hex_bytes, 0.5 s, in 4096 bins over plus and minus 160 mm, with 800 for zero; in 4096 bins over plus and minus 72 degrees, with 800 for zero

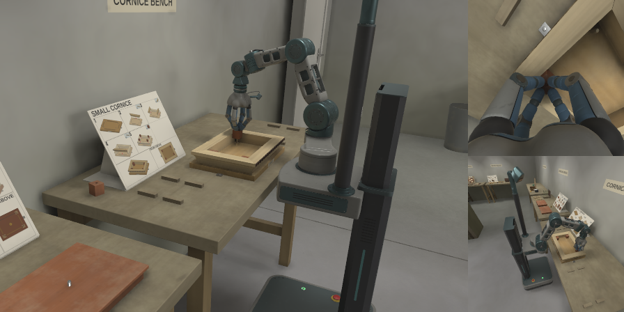R 47 537 1868, 0 100 2, -39 1 -92, 16, tips 0 -17 158, 18 0 158, 0 18 158, -17 0 158. Base. Camera 642, 2 34 94, 100 -5 0

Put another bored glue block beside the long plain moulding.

7F77FD8D3800800800FE0800800800800800800800800800800800800800800800
